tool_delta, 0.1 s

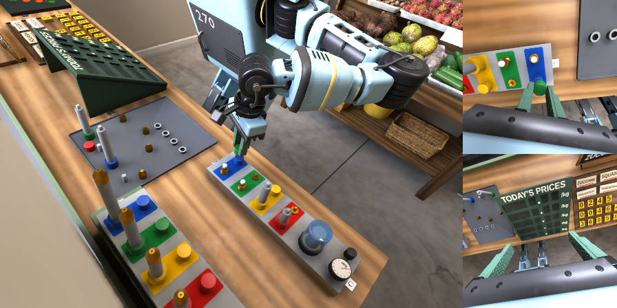R -381 201 837, 0 100 0, -69 0 72, 110. L 82 486 472, 0 100 0, -40 0 92, 25. Base. Camera 575, 9 73 67, 99 -12 0

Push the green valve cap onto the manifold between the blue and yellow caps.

R500500500 L482453501500500500491 B500500500
